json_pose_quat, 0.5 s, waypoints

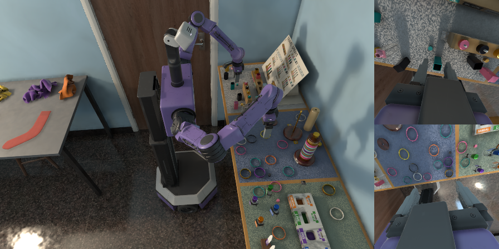R 450 -270 314, 0 0 -100, 0 -100 0, 94. L 434 359 89, 1 1 -100, 3 -100 -1, 42. Base. Camera 139 -1011 1263, -4 64 -77, 100 -3 -9
{"right": {"position": [0.450, -0.270, 0.314], "rotation": [0.000, -1.000, -0.001, 0.000], "gripper": 0.094}, "left": {"position": [0.434, 0.359, 0.089], "rotation": [0.004, -1.000, -0.013, -0.005], "gripper": 0.042}, "base": [0.000, 0.000, 0.000]}

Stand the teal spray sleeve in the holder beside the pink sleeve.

{"right": {"position": [0.450, -0.271, 0.313], "rotation": [0.000, -1.000, -0.001, -0.001]}, "left": {"position": [0.410, 0.351, 0.075], "rotation": [0.002, -1.000, -0.016, -0.001]}}
